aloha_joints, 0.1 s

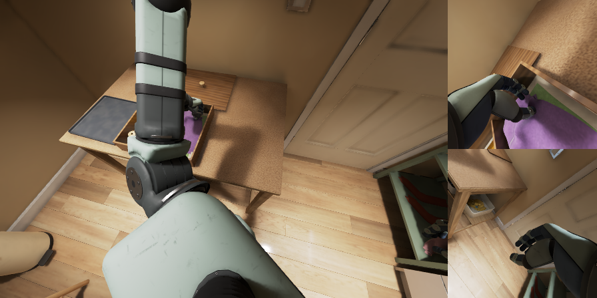R joints 134 74 68 118 64 -18 -83, 439 -271 175, 0 1 -100, 72 70 1, 15, tips 13 26 104, 18 53 105, 3 54 105, -11 53 102. L joints 142 25 -59 126 -40 20 -30, 336 499 37, 0 0 -100, -90 -44 0, 25, tips 12 -21 105, 20 -58 105, 5 -58 105, -8 -34 56. Torso joints 629. Base. Head 48 60. Camera 98 50 566, 33 38 -86, 75 -67 0
[2.484, 0.439, -1.037, 2.204, -0.692, 0.344, -0.532, 0.31, 0.012, -0.021, 0.105, 0.020, -0.058, 0.105, 0.005, -0.058, 0.105, -0.008, -0.034, 0.056, 2.333, 1.298, 1.186, 2.051, 1.115, -0.320, -1.441, 0.19, 0.013, 0.026, 0.104, 0.018, 0.053, 0.105, 0.003, 0.054, 0.105, -0.011, 0.053, 0.102, 0.629, 0.000, 0.000, 0.000, 0.842, 1.042]

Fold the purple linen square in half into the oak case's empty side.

[2.551, 0.389, -1.104, 2.235, -0.709, 0.280, -0.540, 0.31, 0.012, -0.020, 0.105, 0.020, -0.058, 0.105, 0.004, -0.059, 0.105, -0.008, -0.034, 0.056, 2.334, 1.299, 1.186, 2.052, 1.116, -0.320, -1.440, 0.19, 0.013, 0.025, 0.104, 0.018, 0.052, 0.105, 0.003, 0.054, 0.105, -0.011, 0.054, 0.102, 0.629, 0.000, 0.000, 0.000, 0.842, 1.042]
